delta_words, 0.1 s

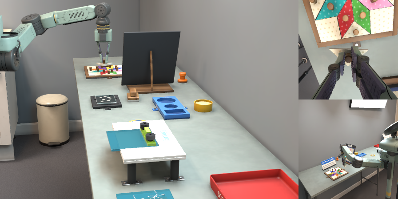R -225 487 2220, 0 100 0, 100 0 2, 12. Base. Camera 589, 0 30 95, 100 -1 0

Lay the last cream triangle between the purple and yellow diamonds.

R left 3 away 56 ccw 3 close 12 B500500500
